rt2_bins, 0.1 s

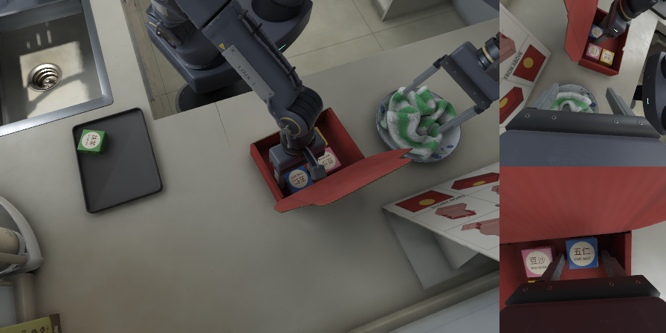R 534 -210 23, 22 -5 -97, -21 -98 0, 73. L 618 38 181, -15 -49 -86, -98 0 17, 92. Base. Camera 659 -453 748, -27 22 -94, 63 78 0

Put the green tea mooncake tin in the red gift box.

0 128 128 131 128 128 128 85 128 128 128 128 128 128 42 128 128 128
